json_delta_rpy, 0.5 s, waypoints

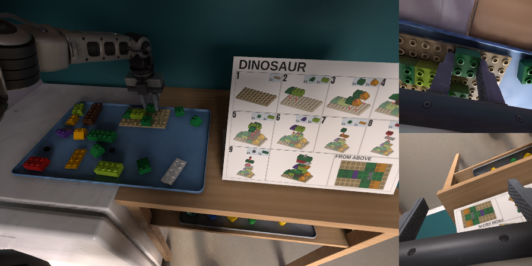R 267 -303 233, 0 0 -100, 0 100 0, 110. L 576 321 33, 0 0 -100, 17 -99 0, 30. Base. Head 15 46. Camera 117 21 432, 67 18 -72, 26 -97 0

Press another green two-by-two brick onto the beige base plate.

{"right": {"position": {"x": 0.4, "y": 0.1, "z": -0.1}}, "left": {"position": {"x": 0.3, "y": -0.9, "z": -1.6}, "rotation": {"roll": 0.0, "pitch": 0.1, "yaw": 0.0}, "grip": 0.00}, "base": {"forward": 0.1, "left": 0.0, "turn_left": 0.0}}
